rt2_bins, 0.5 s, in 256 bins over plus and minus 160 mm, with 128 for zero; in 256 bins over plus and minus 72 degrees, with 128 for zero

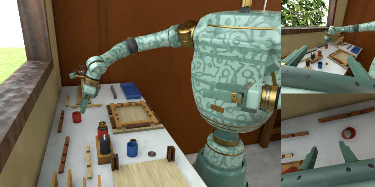R 516 -472 109, 32 -16 -93, -45 -89 0, 60. L 388 92 326, 19 -98 -7, -98 -19 -9, 110. Base. Camera 937 360 527, -64 -68 -36, -73 68 2

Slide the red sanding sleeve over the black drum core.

0 118 69 110 127 128 115 116 128 128 128 128 128 128 0 128 128 128
